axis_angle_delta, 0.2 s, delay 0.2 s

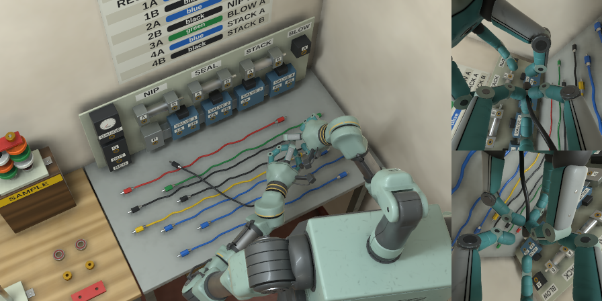R 539 38 206, 49 37 -79, 68 41 61, 41, tips 0 -29 132, 25 15 133, -24 14 132. L 525 60 187, 90 -42 -9, -38 -68 -63, 5, tips 0 11 133, 8 -5 132, -9 -6 133. Base. Camera -391 358 1761, 51 -6 -86, -12 -99 -1

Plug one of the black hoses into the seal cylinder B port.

right position: -3.1 -6.2 -0.1; rotation: 0.55 -0.43 -0.72 11.4; gripper: 4.1; thumb: 0.0 -0.1 0.0; index: 0.0 0.0 0.0; middle: 0.0 -0.1 0.0
left position: 2.5 2.4 0.5; rotation: 0.59 -0.10 0.80 9.8; gripper: 0.0; thumb: 0.0 -1.3 -1.0; index: -1.6 0.9 -1.4; middle: 1.8 1.1 -1.5
